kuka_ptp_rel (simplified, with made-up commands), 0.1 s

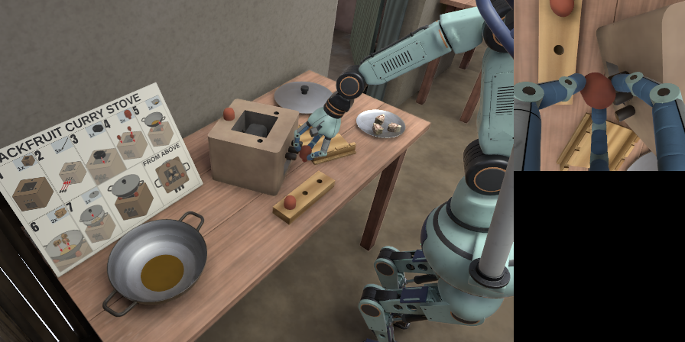R joints -11 -1 120 10 29 35, 432 114 162, 35 19 -92, 80 -56 19, 32, tips 0 -25 146, 20 12 146, -21 12 146. Torso joints 191. Base. Camera 117 963 899, 37 -64 -68, -87 -50 0

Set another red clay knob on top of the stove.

PTP_REL {A1 1.45, A2 -0.11, A3 -3.48, A4 -1.16, A5 3.70, A6 2.02}
GRIP(17.1)
SET_thumb({thumb_x 0.0, thumb_y 1.0, thumb_z 0.0})
SET_index({index_x -1.0, index_y 0.0, index_z -1.0})
SET_middle({middle_x 1.0, middle_y -1.0, middle_z 0.0})
